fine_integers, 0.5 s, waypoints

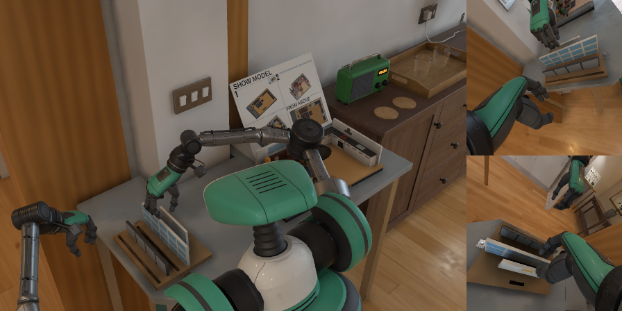R 512 35 129, -1 -2 -100, 20 98 -2, 26, tips 15 26 124, 24 67 126, 6 68 125, -10 40 66, -22 39 60. L 522 280 144, -1 0 -100, -48 88 0, 32, tips 15 -23 125, 24 -70 126, 7 -70 125, -10 -40 66, -21 -39 60. Base. Camera -401 517 1070, 63 -51 -59, -63 -77 -1
51214,3535,12887,-3182,-31210,249,2585,1456,2645,12434,2400,6705,12554,632,6755,12539,-983,4002,6593,-2164,3923,5968,52239,27978,14354,7714,-30365,33,3205,1500,-2314,12453,2365,-7022,12568,653,-7018,12539,-1021,-4001,6581,-2144,-3897,5966,0,0,0

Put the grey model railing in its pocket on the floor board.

50185,11314,9669,61,-31392,267,2558,1470,2637,12433,2398,6711,12553,630,6706,12538,-984,4002,6600,-2148,3932,5970,52226,27991,14315,7713,-30358,37,3210,1515,-2296,12453,2363,-7026,12566,649,-6993,12537,-1025,-4043,6549,-2117,-3900,5975,-6,0,0
